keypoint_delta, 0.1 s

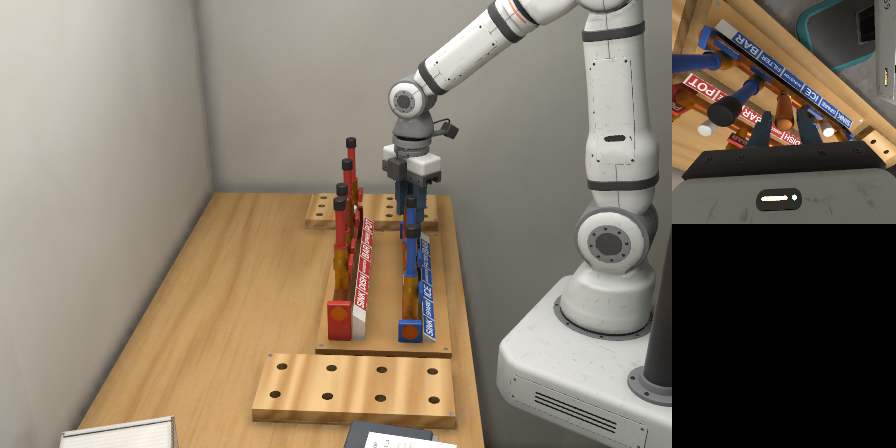R 126 590 1271, 0 100 0, 60 0 -80, 35. Base. Camera 749, -1 43 90, 100 2 0

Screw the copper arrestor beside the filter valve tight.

R500500500483500479517500521 B500500500
